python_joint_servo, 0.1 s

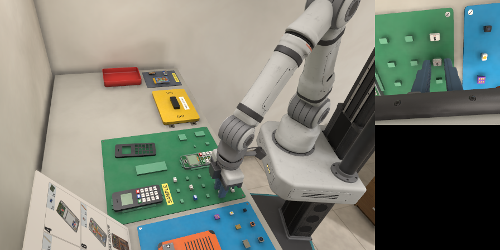R joints -42 20 123 -1 37 24, 380 280 23, 1 -1 -100, -30 95 -1, 20. Torso joints 436. Camera 533 767 645, -5 -78 -62, -100 -1 9
arm.servo_j([-0.725, 0.343, 2.145, -0.014, 0.653, 0.426])
arm.gripper.move(0.020)
torso.move(0.436)

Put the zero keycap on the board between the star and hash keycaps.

arm.gripper.move(0.016)
